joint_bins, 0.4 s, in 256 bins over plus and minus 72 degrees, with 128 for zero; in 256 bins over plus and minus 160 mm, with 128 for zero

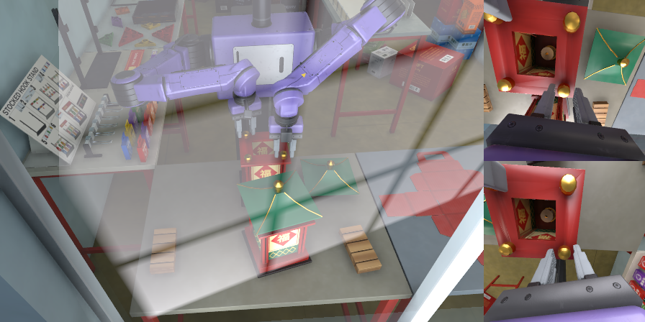R joints 93 39 95 134 -45 -115 -61, 311 -72 219, 0 0 -100, 25 -97 0, 36. L joints 137 16 50 110 -30 -70 81, 421 41 219, 0 0 -100, 7 100 0, 36. Torso joints 772. Base. Camera 1232 -91 971, -72 0 -69, 4 100 -4

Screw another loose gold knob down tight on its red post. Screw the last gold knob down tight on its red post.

125 128 129 128 128 126 119 97 128 127 126 128 129 130 135 97 128 128 128 128
